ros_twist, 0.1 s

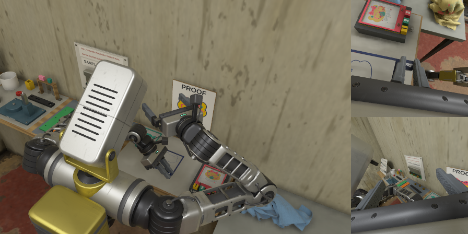R 276 -89 501, 56 83 -7, 83 -56 -3, 110. L 355 -76 88, 1 -68 -73, -100 -1 1, 16. Camera -332 -408 1026, 69 32 -64, 45 -89 4

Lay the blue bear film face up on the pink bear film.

right_twist: {linear: {x: 0.000, y: 0.000, z: 0.000}, angular: {x: 0.00, y: 0.00, z: 0.00}}
right_gripper: {position: 0.110}
left_twist: {linear: {x: 0.033, y: -0.223, z: 0.012}, angular: {x: 0.00, y: 0.00, z: 0.00}}
left_gripper: {position: 0.010}
